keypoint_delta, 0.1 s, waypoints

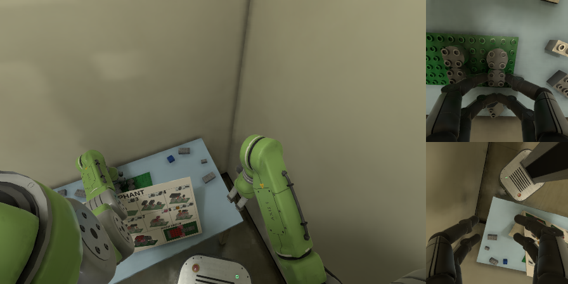R 108 616 225, 0 100 0, -76 0 -65, 60, tips 18 -38 146, 18 37 147, -18 37 147, -18 -38 147. L -478 901 389, -4 100 8, -92 0 -40, 25, tips 19 19 145, 18 -22 146, -18 -5 141, -18 5 141. Base. Camera 929, 0 81 58, 100 0 0

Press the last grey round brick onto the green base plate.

R501500499496500498503500504t500499500i500500500m500500500r500499500 L501501499512500506486500495t500475489i500538481m500519489r500481489 B501500500
